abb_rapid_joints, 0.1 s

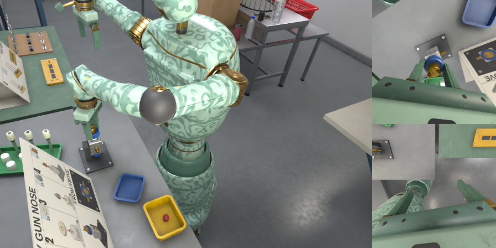R joints 154 75 -101 132 -106 142 -173, 298 -310 314, 0 1 -100, 0 -100 -1, 110. L joints 116 9 -104 93 133 -94 60, 462 -14 137, 0 1 -100, 76 65 0, 45. Torso joints 265. Base. Camera 719 691 821, -53 -53 -66, -75 65 9
T_ROB_R: MoveAbsJ [153.8,75.0,-100.8,131.7,-106.5,141.8,-172.7], vmax, fine, tool0;
T_ROB_R: g_MoveTo 110.0;
T_ROB_L: MoveAbsJ [115.6,8.5,-103.6,93.1,132.6,-94.1,60.0], vmax, fine, tool0;
T_ROB_L: g_MoveTo 44.7;
Set_torso [264.7];
Set_base [0.0,0.0,0.0];

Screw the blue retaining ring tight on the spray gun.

T_ROB_R: MoveAbsJ [153.8,75.0,-100.9,131.7,-106.6,141.8,-172.8], vmax, fine, tool0;
T_ROB_L: MoveAbsJ [111.0,9.5,-98.2,93.4,130.2,-99.7,36.7], vmax, fine, tool0;
T_ROB_L: g_MoveTo 34.8;
